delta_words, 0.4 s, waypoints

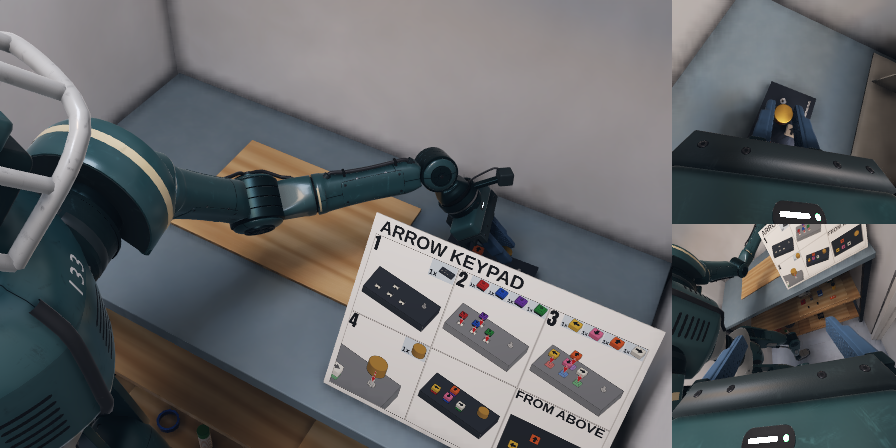R -110 673 141, 20 55 81, 83 35 -43, 110. L 320 975 849, 66 73 -19, -30 1 -95, 25. Base. Camera 1852, 2 73 68, 100 -2 0

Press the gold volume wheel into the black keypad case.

R right 0 L right 24 down 5 near 10 tipaway 0 close 25 B500500500
